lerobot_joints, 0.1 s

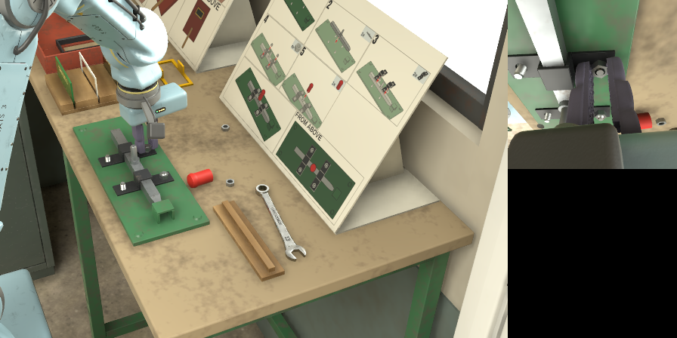R joints -23 20 17 115 -22 52 -69, 406 259 946, 1 1 -100, 99 17 1, 12. Torso joints 459. Camera 111 -741 1667, 36 72 -60, 90 -43 2
{"j1.pos": -23.3, "j2.pos": 20.4, "j3.pos": 16.8, "j4.pos": 115.2, "j5.pos": -22.1, "j6.pos": 52.3, "j7.pos": -68.5, "grip.pos": 17, "t1.pos": 459.0}

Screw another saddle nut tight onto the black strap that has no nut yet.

{"j1.pos": -27.5, "j2.pos": 20.2, "j3.pos": 11.9, "j4.pos": 114.8, "j5.pos": -20.1, "j6.pos": 52.4, "j7.pos": -49.2, "grip.pos": 0, "t1.pos": 459.0}
